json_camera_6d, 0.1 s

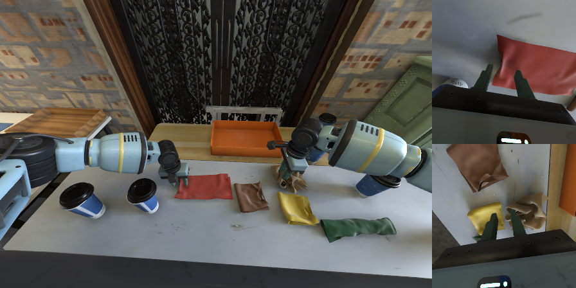R 273 115 577, 0 71 70, 6 -70 71, 28. L -165 178 655, 4 71 71, 100 -4 -2, 47. Base. Head 3 45. Camera 629, 0 -71 -71
{"right": {"position": [0.273, 0.115, 0.577], "rotation": [-0.998, -0.043, 0.042, 0.060, -0.703, 0.708], "gripper": 0.028}, "left": {"position": [-0.165, 0.178, 0.655], "rotation": [-0.008, -0.708, 0.706, 0.999, -0.036, -0.025], "gripper": 0.047}, "base": [0.000, 0.000, 0.000], "head": [0.054, 0.786]}

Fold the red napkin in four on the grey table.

{"right": {"position": [0.273, 0.115, 0.578], "rotation": [-0.998, -0.042, 0.040, 0.058, -0.703, 0.709], "gripper": 0.028}, "left": {"position": [-0.165, 0.178, 0.655], "rotation": [-0.010, -0.707, 0.707, 0.999, -0.037, -0.023], "gripper": 0.047}, "base": [0.000, 0.000, 0.000], "head": [0.054, 0.786]}
